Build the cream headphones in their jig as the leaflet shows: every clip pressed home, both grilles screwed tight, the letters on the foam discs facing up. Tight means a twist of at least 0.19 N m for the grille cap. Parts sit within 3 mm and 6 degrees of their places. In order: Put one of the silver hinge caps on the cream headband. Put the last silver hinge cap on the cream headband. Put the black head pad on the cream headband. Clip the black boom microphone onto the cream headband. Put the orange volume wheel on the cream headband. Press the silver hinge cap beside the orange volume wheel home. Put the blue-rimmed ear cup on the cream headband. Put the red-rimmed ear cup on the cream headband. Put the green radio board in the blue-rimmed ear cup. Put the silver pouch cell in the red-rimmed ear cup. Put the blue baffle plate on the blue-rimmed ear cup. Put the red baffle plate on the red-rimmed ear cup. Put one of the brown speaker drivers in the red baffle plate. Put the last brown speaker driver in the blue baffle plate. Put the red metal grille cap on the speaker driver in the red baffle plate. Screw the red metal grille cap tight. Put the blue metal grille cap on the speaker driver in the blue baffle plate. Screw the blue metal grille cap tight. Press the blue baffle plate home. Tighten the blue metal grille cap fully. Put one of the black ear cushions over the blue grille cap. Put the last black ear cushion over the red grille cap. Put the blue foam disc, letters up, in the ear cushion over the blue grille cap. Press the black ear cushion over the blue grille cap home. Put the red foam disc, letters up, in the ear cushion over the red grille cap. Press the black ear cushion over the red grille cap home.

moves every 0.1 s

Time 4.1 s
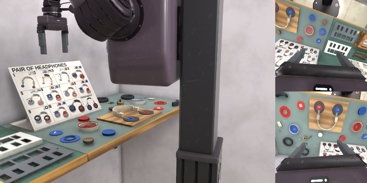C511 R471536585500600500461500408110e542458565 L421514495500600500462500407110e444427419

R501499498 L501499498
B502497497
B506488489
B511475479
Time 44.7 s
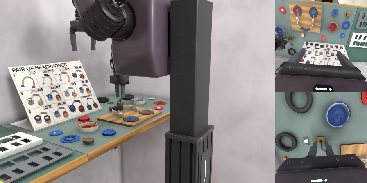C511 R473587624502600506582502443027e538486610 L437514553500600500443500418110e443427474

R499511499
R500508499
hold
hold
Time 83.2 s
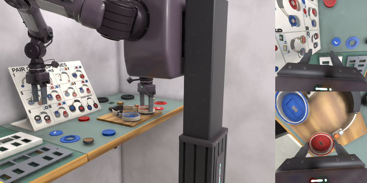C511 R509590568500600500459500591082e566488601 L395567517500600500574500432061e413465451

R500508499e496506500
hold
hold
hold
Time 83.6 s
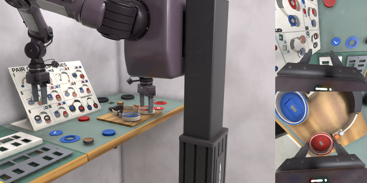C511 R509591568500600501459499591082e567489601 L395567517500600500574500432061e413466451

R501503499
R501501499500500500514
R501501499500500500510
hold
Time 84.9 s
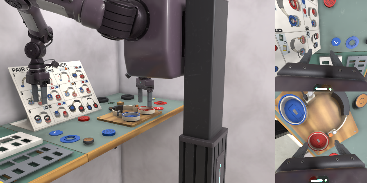C511 R506582572500600500458499591092e569487600 L395567517500600500574500432061e413465451

R475481533500497500460
R469493539500494500460
R467501542500491499500e472493507
R468505541500488500460e468494505
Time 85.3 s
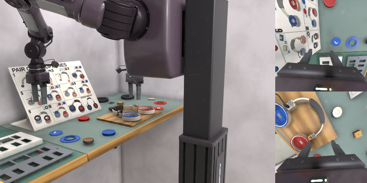C511 R492580590501600499449501586062e561485602 L395567517500600500574500432061e413465451

R468506541501486501465
R468505541501485501500
R468504541500484500500
R468505541500484500500
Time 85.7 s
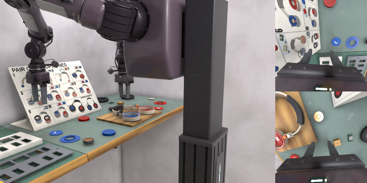C511 R480583606500600499432501574044e547484603 L395567517500600500574500432061e414466450

R468506541501486501500
R469506541501488501500
R470506539501491500500
R472507535501494500500
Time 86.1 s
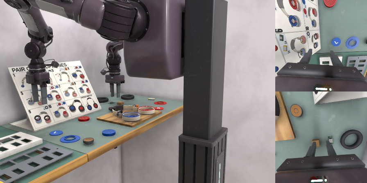C511 R466586625500600499420501560034e530485601 L395567517500600500574500432061e414466450

R479509525
R488509515
R496508507
R500505502
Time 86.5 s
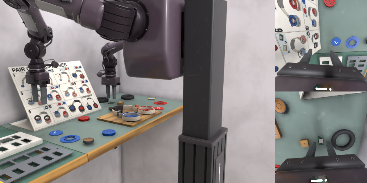C511 R459590633500600500419500558034e518489597 L395567517500600500574500432061e414466450

R501503499
hold
hold
hold
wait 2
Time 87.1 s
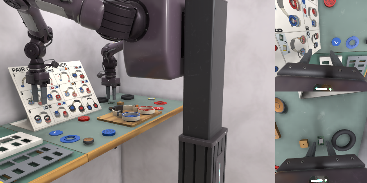C511 R459591633500600500419500558034e518490597 L395567517500600500574500432061e414466450

R503498498
hold
hold
hold
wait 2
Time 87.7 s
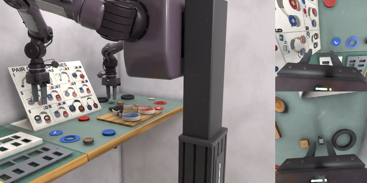C511 R459591633500600500419500558034e518490598 L395567517500600500574500432061e414466450

hold
R500505498
R499511497
R500511497500501500500
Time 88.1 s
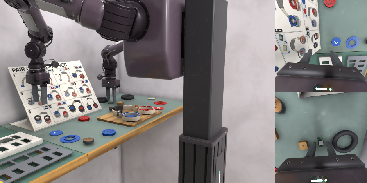C511 R459593633500600500419500558034e517491597 L395567517500600500574500432061e414466450

R501508498
R501503498
hold
hold
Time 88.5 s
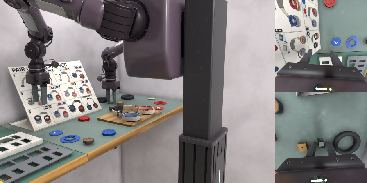C511 R459596632500600500419500559034e517493597 L395567517500600500574500432061e414466450

R501499499500500500466
hold
hold
hold
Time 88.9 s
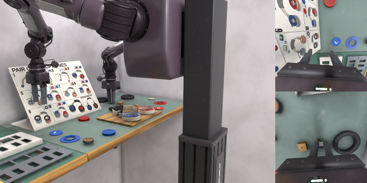C511 R459596633500600500419500559015e517493597 L395567517500600500574500432061e414466450

hold
hold
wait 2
R502490494
R505482488
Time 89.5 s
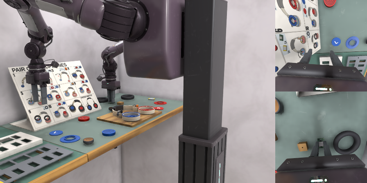C511 R459595632500600500419500559015e518492597 L395567517500600500574500432061e414466450

R510480475e518482508
R515483460e525484508
R517487452
R518491449
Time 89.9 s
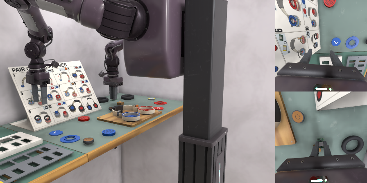C511 R464587617500600500419500559015e530485601 L395567517500600500574500432061e413465450

R518493448
R517493448500499500500
R517493448
R518494448499499499500
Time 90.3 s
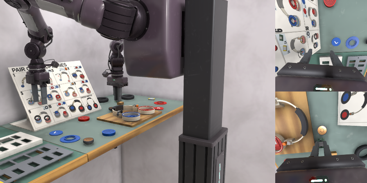C511 R471585597499600501419499558015e539484603 L395567517500600500574500432061e413465451

R518494448
R518494449
R517494448e495497500
R517494448500499500500
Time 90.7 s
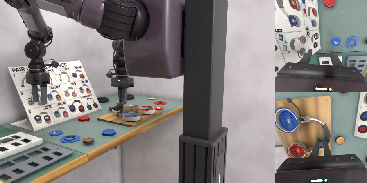C511 R480582572500600500418500558015e540484603 L395567517500600500574500432061e413465451

R517494448
R518495449
R516498452
R515503456
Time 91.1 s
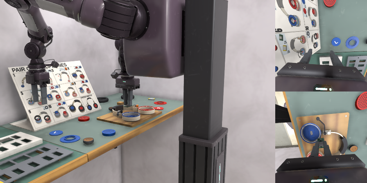C511 R487580550500600500418500557015e532485602 L395567517500600500574500432061e413465451

R511508469
R506512482
R503511492
R502507498
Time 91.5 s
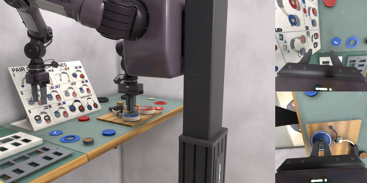C511 R490585541500600500418500557015e525489600 L395567517500600500574500432061e413465451

R501503500
Re499497501
hold
hold
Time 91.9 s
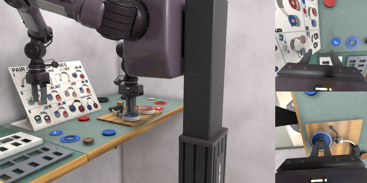C511 R490586541500600500418500557015e524488600 L395567517500600500574500432061e413465451

hold
hold
R500500500
hold
R501500500
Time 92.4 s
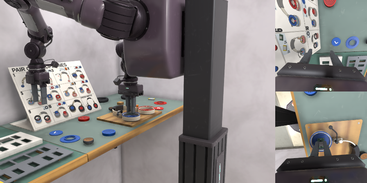C511 R490586541500600500418500557015e524488600 L395567517500600500574500432061e413465451

hold
hold
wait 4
R500501499
R500503498
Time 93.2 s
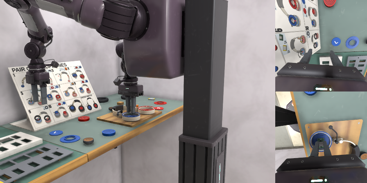C511 R490586542500600500418500557015e525489600 L395567517500600500574500432061e413465451

R501506498
R501508499
R501508499
R501508499
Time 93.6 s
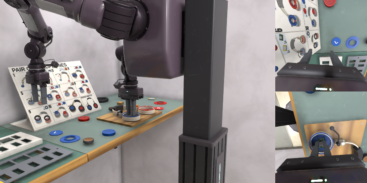C511 R490589541500600500418500557015e524491599 L395567517500600500574500432061e413465451

R501507500
R501506500
R501505500
hold
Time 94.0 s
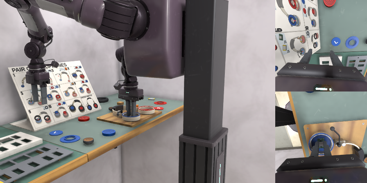C511 R490591541500600500418500557015e524491599 L395567517500600500574500432061e413465451

hold
R501503500
R501501500500500500514
R501501500500500500509
hold
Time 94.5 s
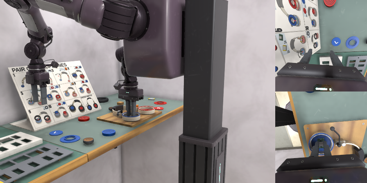C511 R490591541500600500418500557019e524492600 L395567517500600500574500432061e413466451

hold
hold
hold
hold
hold
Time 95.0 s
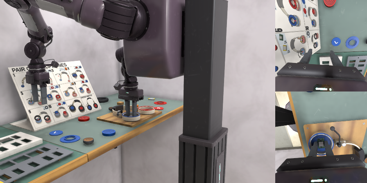C511 R490591541500600500418500557024e524492599 L395567517500600500574500432061e413465451

R501491501
R502482505
R506478518
R510479533500502500516
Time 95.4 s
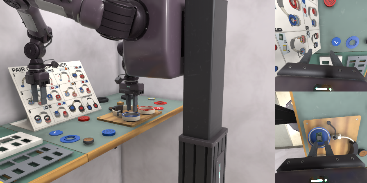C511 R492584547500600500418500557024e530488601 L395567517500600500574500432061e413465451

R514487543500506500500
R515496548500509500500
R515501549500514500500
R514502549500518500500
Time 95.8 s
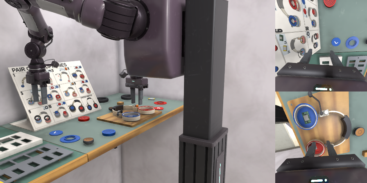C511 R497582566500600499427500568036e555486603 L395567517500600500574500432061e413465451

R514502549501520500500
R514502549501521500500
R514502549500522500500
R514502549500522500500
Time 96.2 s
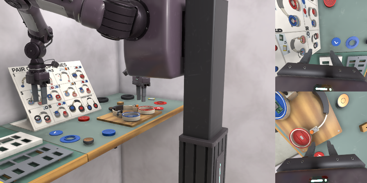C511 R504583591499600499456501590040e571488600 L395567517500600500574500432061e413465451

R515502549501521499500
R514502549501521499500
R514502549501522500500
R514502548500522500500e501498500
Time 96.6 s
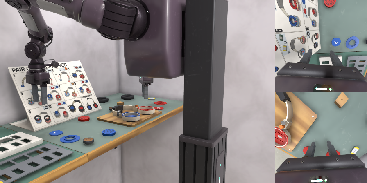C511 R510585613500600500487500599040e576488598 L395567517500600500574500432061e413465451

R514501548500522500500e496497502
R514501549501521500500e492498504
R514502549501518500500e488499505
R514502548501515500500e483499505
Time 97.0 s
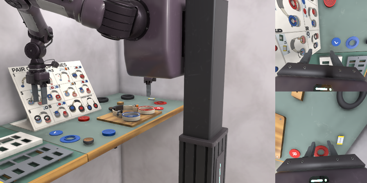C511 R516586635500600499517501598040e574488598 L395567517500600500574500432061e413465451

R513503545501512500500e480499507
R511504540501508500500
R509506529
R506507517
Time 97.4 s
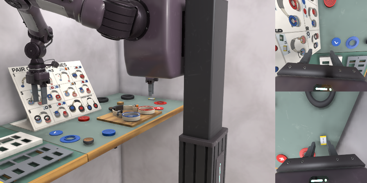C511 R520589651500600500527500596040e567488601 L395567517500600500574500432061e413465451

R503506507
R501505501
hold
R500500498
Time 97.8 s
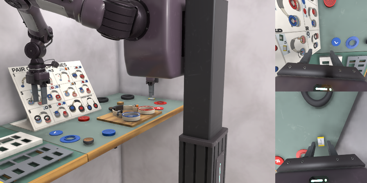C511 R521591653500600500527500596040e564489601 L395567517500600500574500432061e413465450

hold
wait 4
R500498497
hold
hold
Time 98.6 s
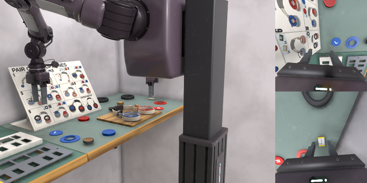C511 R520591652500600500527500596040e565489601 L395567517500600500574500432061e413465451

hold
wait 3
R501505499
R502510499
R502511499
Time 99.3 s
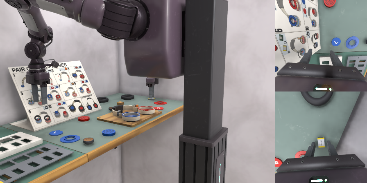C511 R521594653500600500527500596040e564489602 L395567517500600500574500432061e413465451

R501508499
hold
hold
R501499498500500500460
hold
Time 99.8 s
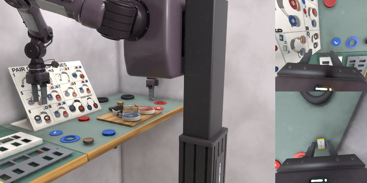C511 R521596653500600500527500596040e563490602 L395567517500600500574500432061e413465451

hold
hold
hold
hold
